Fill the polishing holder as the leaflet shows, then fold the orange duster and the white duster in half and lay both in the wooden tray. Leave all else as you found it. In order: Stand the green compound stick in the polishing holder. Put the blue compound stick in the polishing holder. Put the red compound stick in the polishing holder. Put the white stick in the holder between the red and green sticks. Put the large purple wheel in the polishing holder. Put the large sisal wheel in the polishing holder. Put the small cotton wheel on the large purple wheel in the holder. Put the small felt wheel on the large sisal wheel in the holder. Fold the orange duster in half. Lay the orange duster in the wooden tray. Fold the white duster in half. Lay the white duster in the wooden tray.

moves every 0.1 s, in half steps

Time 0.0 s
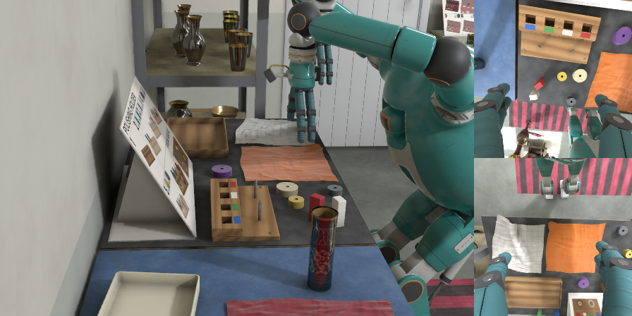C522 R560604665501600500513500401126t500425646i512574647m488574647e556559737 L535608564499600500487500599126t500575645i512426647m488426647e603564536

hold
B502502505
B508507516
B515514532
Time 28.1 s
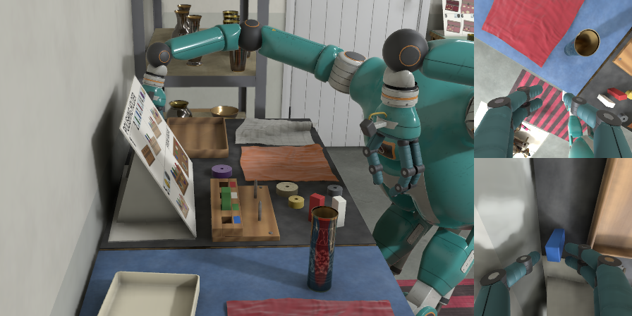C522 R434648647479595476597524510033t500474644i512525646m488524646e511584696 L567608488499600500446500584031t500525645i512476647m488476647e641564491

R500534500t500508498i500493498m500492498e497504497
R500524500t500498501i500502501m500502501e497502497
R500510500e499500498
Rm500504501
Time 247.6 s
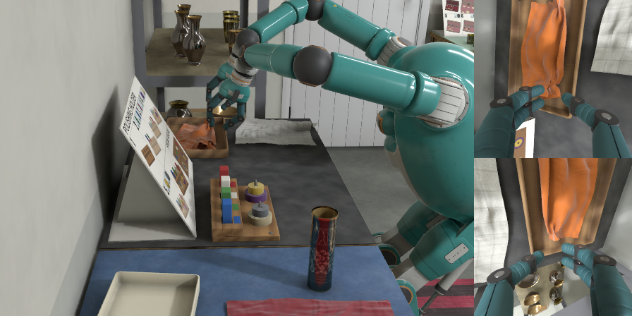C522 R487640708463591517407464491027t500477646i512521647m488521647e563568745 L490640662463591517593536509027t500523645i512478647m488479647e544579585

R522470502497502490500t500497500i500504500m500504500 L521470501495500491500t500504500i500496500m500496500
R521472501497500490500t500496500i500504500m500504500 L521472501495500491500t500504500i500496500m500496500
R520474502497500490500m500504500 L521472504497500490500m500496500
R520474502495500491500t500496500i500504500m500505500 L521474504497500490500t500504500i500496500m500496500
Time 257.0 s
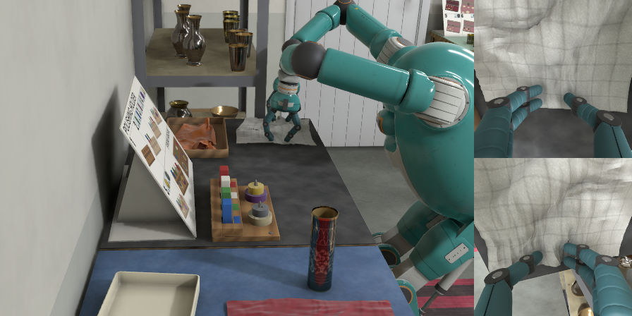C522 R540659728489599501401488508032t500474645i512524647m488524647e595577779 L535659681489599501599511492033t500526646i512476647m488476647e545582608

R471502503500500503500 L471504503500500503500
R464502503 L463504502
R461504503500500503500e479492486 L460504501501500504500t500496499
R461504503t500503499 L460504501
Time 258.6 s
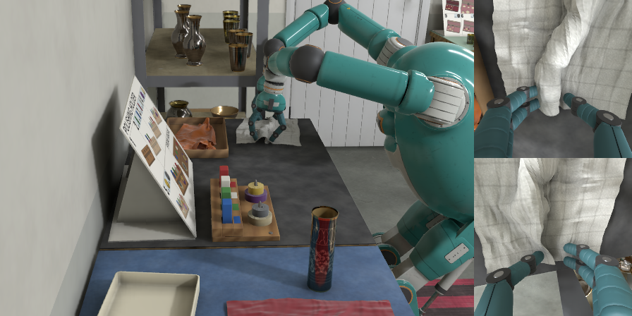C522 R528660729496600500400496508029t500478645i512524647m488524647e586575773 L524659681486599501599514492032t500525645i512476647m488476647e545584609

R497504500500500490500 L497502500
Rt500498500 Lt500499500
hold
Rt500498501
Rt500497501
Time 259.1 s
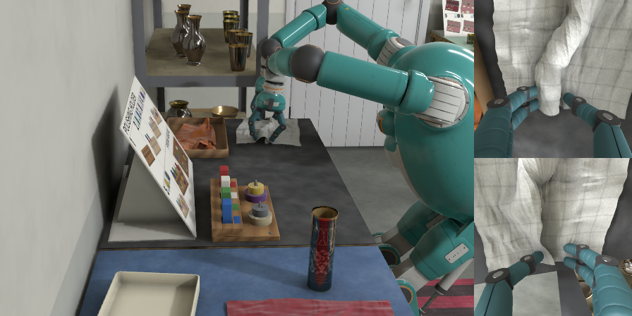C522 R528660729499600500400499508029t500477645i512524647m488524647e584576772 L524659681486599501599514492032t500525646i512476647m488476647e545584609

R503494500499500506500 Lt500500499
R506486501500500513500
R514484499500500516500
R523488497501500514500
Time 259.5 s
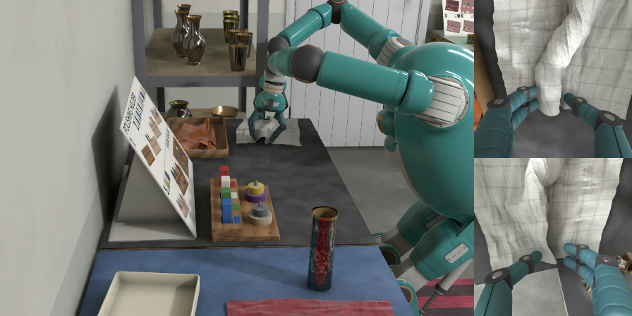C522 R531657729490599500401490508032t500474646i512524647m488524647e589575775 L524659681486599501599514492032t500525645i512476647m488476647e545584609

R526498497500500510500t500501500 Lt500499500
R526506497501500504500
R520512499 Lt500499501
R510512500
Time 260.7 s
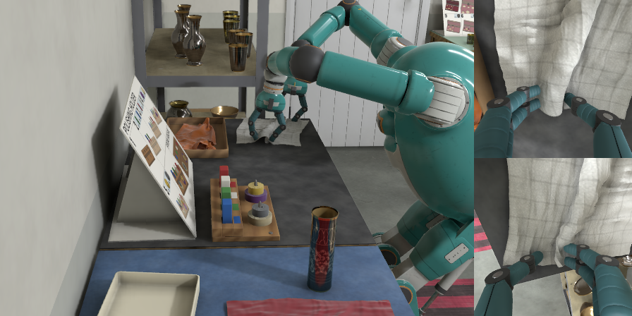C522 R547659728487599501401486508030t500476645i512524647m488524647e600578781 L524659681486599501599514492032t500525646i512476647m488476647e545584609

R519502498
Rt500497501
R501502502
Rt500496501 Lt500500501
hold
R496494501500500503500
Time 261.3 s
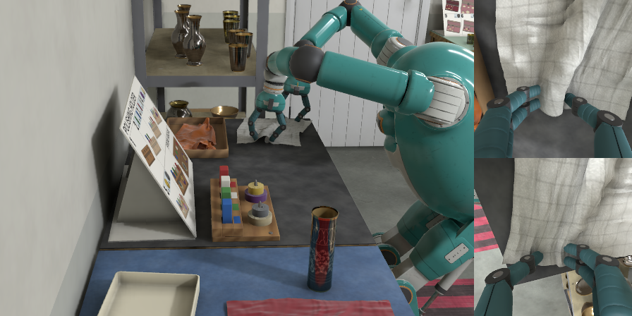C522 R548659728487599501401487508030t500476645i512524647m488524647e601578782 L524659681486599501599514492033t500525645i512476647m488476647e545584609

R491484502t500495501
R478482502501500504500t500498501e497492497
R468486502501500504500t500501500e488488492
R464496500t500502499e482490491
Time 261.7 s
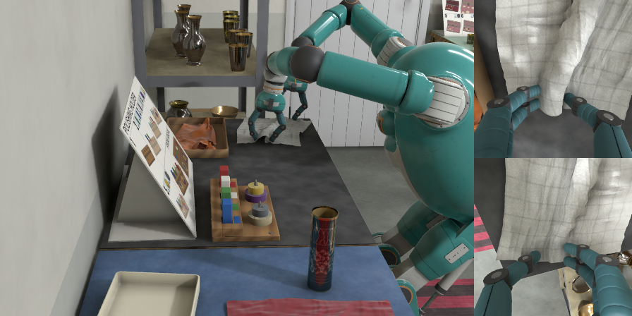C522 R544656728484599501402484508034t500473646i512524647m488524647e601577781 L524659681486599501599514492032t500525646i512476647m488476647e545584609

R467506504500500503500t500502499e478496489 Le505494503
R477514503
R488516502
R496512501
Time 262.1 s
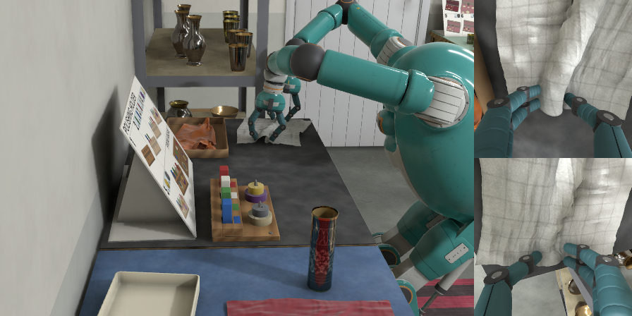C522 R540658729483599501402483508032t500474645i512524647m488524647e597576779 L524659681486599501599514492033t500526646i512476647m488476647e545583609

R496506498
R492502499
R487502500t500501500
R483502501
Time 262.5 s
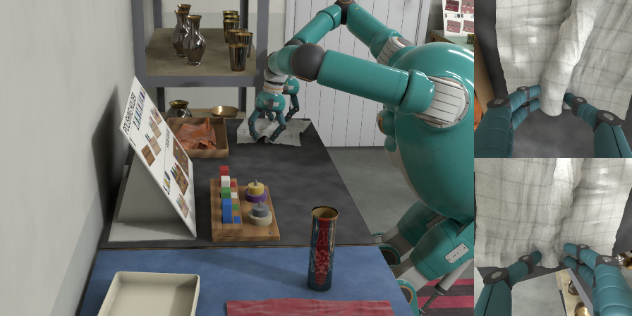C522 R538659728483599501402483508032t500474645i512524647m488524647e596576779 L524659681486599501599514492032t500525646i512476647m488476647e545583609

R480502504
R481502502
R484502503
R490502500
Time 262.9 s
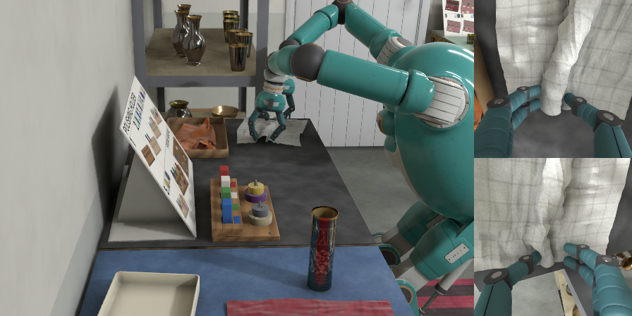C522 R534659729483599501402483508032t500474645i512524647m488524647e594576778 L524659681486599501599514492032t500525646i512476647m488476647e545583609

Rt500502501
R497502500 Lt500500499
hold
R498504501500500500500
R498504501499500493500
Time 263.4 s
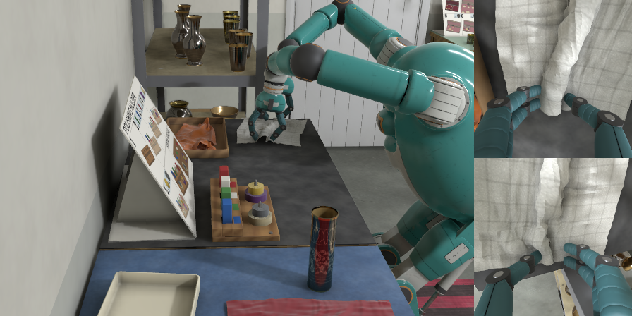C522 R534659729484599501402484508031t500475646i512524647m488524647e594576777 L524659681486599501599514492033t500525645i512476647m488476647e545583609

R498506501499500486500t500502499 L498502501500500497500
R497506500498500481500t500501499 L497502500499500496500t500500501
R500506500499500480500 L497502500499500496500
R500504500500500487500 Lt500499501
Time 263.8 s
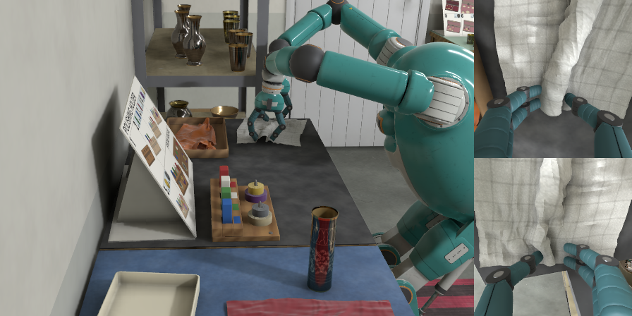C522 R534660729498600500400498508030t500477645i512524647m488524647e589576775 L524659681489599501599511492033t500526645i512476647m488476647e545584609

Rt500499500
Rt500498500
Rt500502500i500497500m500497500 Lt500497500i500503500m500502500
Rt500504500i500495500m500495500 Lt500494500i500505500m500505500
Ri500495500 Li500505500
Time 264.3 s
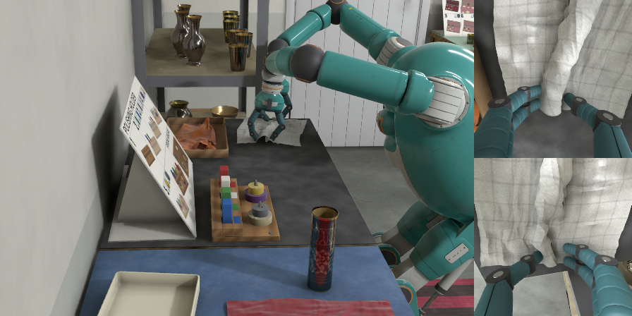C522 R534660729498600500400498508027t500478645i512522647m488523647e588576774 L524659681489599501599511492030t500525646i512478647m488477647e545584609

Rt500504500i500495500m500495500 Lt500494500i500505500m500505500
Rt500504500i500495500m500494500 Li500505500m500505500
Rt500504500i500495500m500494500 Lt500499499i500505500m500505500
Rt500504500i500495500m500494499 Li500505500m500505500
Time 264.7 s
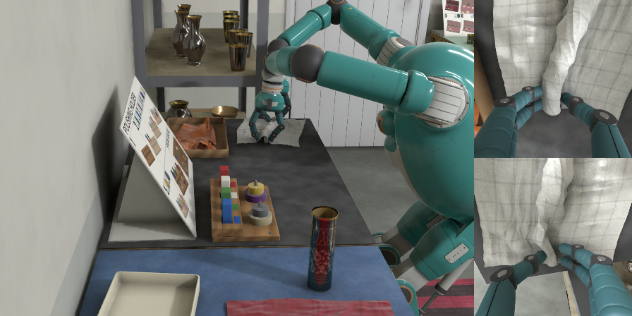C522 R534660729498600500400498508018t500482645i512516647m488518647e588576774 L524659681489599501599511492020t500521646i512484647m488483647e545584609

Rt500504500i500495500m500493499 Li500505500m500505500
Rt500504500i500495500m500493499 Li500505500m500505500
Rt500504500i500495500 Lt500500501i500505500m500505500
Rt500505500i500494500m500495500 Li500505500m500505500
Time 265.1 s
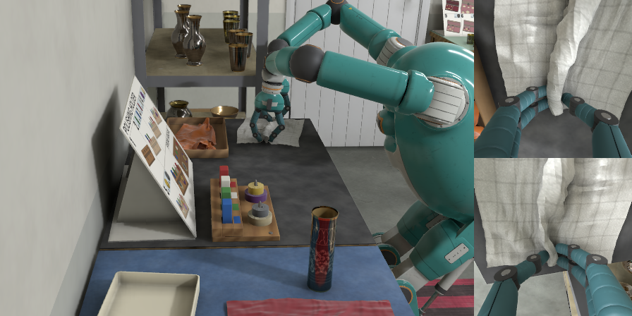C522 R534660729498600500400498508008t500486646i512511647m488512647e588576774 L524659681489599501599511492016t500522645i512489647m488489647e545584609

Rt500505500i500494500m500495500 Li500505500m500505500
Rt500506500i500493499m500495500 Li500506500m500505500
Rt500501500i500492499m500494500 Li500506500m500505500
Rt500500499i500497498m500494499 Li500506500m500506500
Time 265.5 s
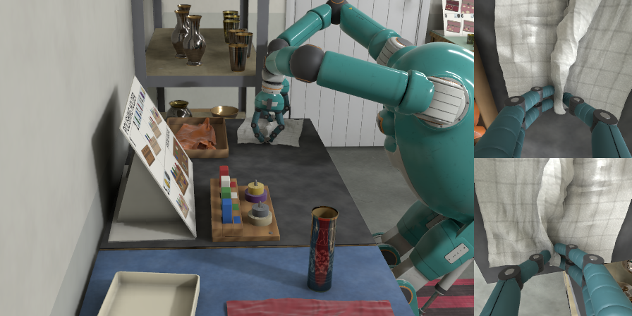C522 R534659729498600500400498508003t500488647i512510648m488508647e588576774 L524659681489599501599511492010t500522646i512495647m488494647e545584609

Rm500494500 Lm500506500
Rm500494500 Lt500489497i500506497m500506497
Rt500511496i500490497m500494497 Lt500479492i500513493m500512493
Rt500519492i500484494m500488493 Lt500471486i500519488m500517489
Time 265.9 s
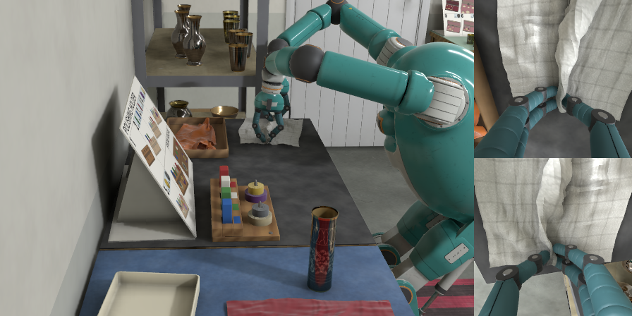C522 R534660729498600500400498508000t500488645i512507646m488504648e588576774 L524659681489599501599511492000t500515644i512501645m488501645e545584609

Rt500526486i500479490m500482489 Lt500477489
Rm500481489 L501500502i500516491
R500502500 Lt500479489
Lm500516491
hold
L500502500
R500502500
hold
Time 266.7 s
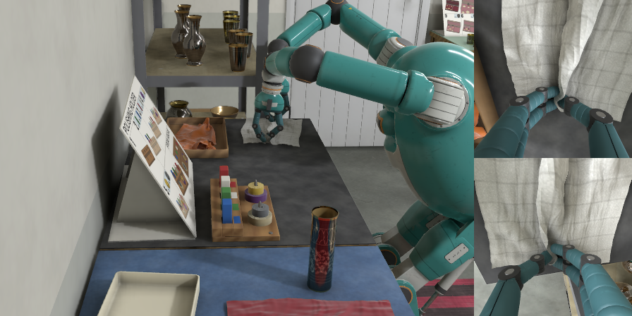C522 R534660729498600500400498508000t500491645i512505646m488504646e588576774 L524659682489599501599511492000t500513644i512502645m488501645e545584609

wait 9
R500496500t500522488i500483491m500483491 L500496500t500481490i500514492m500514492
R500492500499500498500t500510494i500495496m500495496 L500490500t500490495i500502497m500502497
R498490501500500497500t500493499i500511499m500512499 L501490502t500503500i500485501m500486501
R496492501500500497500t500484500i500519500m500519500 L503494500t500510502i500477502m500478502
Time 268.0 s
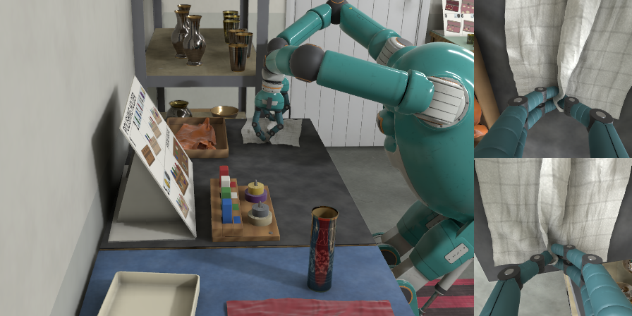C522 R534658729499600500400499508000t500491644i512506645m488506645e588576774 L524658682489599501599511492000t500512643i512499644m488498644e545583609

R494496499499500496500t500481502i500520501m500521501 L504496499t500512502i500476502m500477502
R494498499499500493500t500488502i500513501m500513501 L507498499t500509502i500485501m500486501
R496500501499500493500t500496501i500505501m500505501 L507500499t500503500i500494500m500495500
R496500501499500496500e491494492 L504500499i500499500
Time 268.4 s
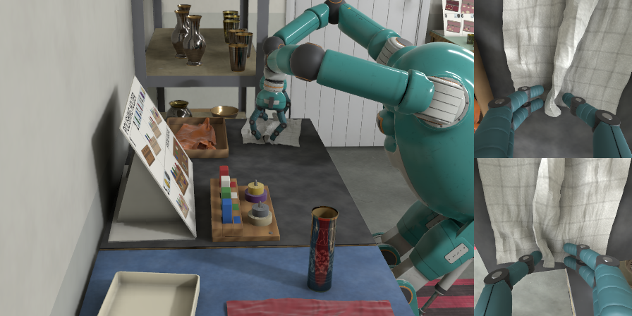C522 R533658729504600500400504508033t500474646i512524646m488524646e586575773 L525658681489599501599511492029t500523645i512477646m488477646e545583609

R496500501500500497500 L503500500
R497502500500500497500 L503504500i500501500
R500508500 L503508500
R500510500 L500510500
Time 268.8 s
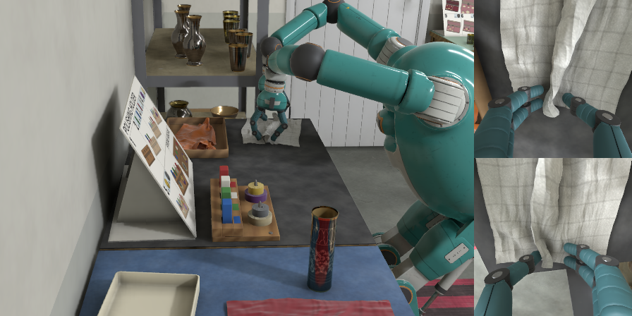C522 R533659729506600499400506508032t500474646i512524647m488524647e585575772 L526658681489599501599511492028t500523645i512478646m488477646e545583609

R500508500 L500508500
R500504500 L500506500
hold
Lt500500501
Lt500501501
hold
Rt500505500i500495500m500495500 Lt500497500i500504500m500504500
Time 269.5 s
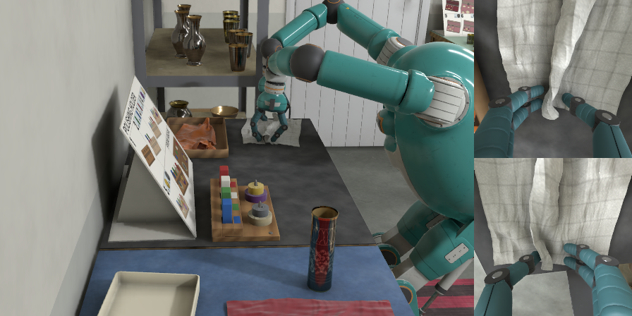C522 R533659729505600500400505508032t500474646i512524647m488524647e585575772 L526659681489599501599511492028t500522645i512478646m488477646e545583609

Ri500494500m500494500 Lt500496500m500505500
Rt500506500 Li500504500
Rt500506500i500494500m500494500 Lt500495500i500504500m500505500
Rt500505500i500494500m500494500 Lt500495500i500504500m500505500
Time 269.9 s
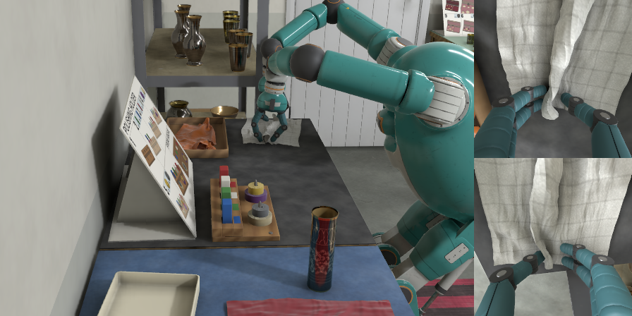C522 R533659729505600500400505508021t500481646i512518647m488521647e585575772 L526659681489599501599511492021t500520646i512482646m488482646e545583609

Rt500506500i500494500m500493500 Lt500499500i500504500m500505500
Rt500506500i500494500m500493499 Lt500501500i500504500m500505500
Rt500506500i500494500m500492499 Li500504500m500505500
Rt500506500i500494500m500493499 Li500504500m500505500
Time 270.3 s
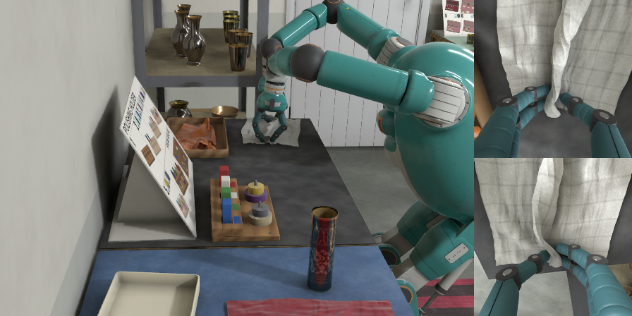C522 R533659729505600500400505508008t500488646i512512647m488515647e585575772 L526659681489599501599511492015t500520645i512487646m488488647e545584609

Rt500506499i500493499m500494499 Li500504500m500505500
R500502500t500506500i500493500m500494500 Li500505500m500505500
Rt500506500i500494500m500494500 Lm500505500
Rt500501499i500493499m500494499 Li500505500m500505500
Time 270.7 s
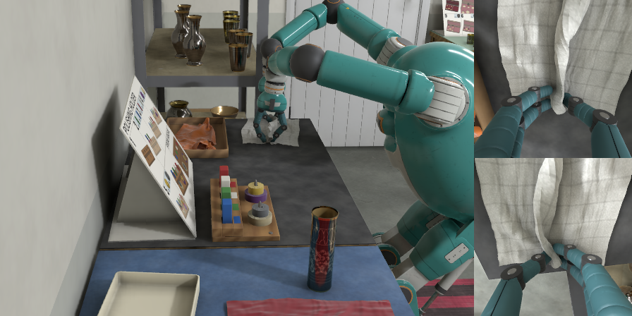C522 R533659729505600500400505508001t500491647i512507648m488511648e585575772 L526659681489599501599511492010t500520645i512492646m488494647e545583609

Rt500503499i500495499m500497499 Li500505500m500505500
Rt500514494i500489495m500489496 Li500505500m500505500
Rt500523488i500483491m500483492 Li500505500
Rt500529483i500477487m500478489 Lt500495498i500503498m500504498
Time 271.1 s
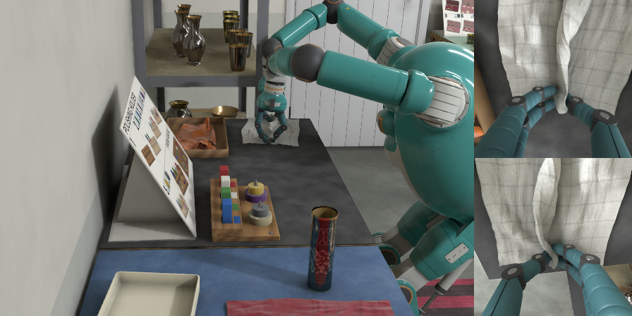C522 R533659729506600500400506508000t500492647i512506648m488510648e585575772 L526659681489599501599511492005t500520645i512497647m488499647e545584609

Lt500485495i500510495m500510495
Lt500476489i500515491m500516490
Lt500478489i500516491m500517490
Lt500479489
hold
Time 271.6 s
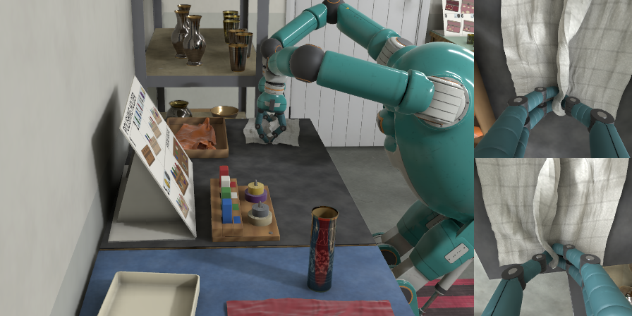C522 R533659729506600499400506508000t500493646i512506648m488509647e585575772 L526660681489599501599511492000t500514644i512500645m488501645e545584609

hold
hold
hold
R498504501
hold
L500502500
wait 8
R498484501 L498480501
R498462501 L500460500
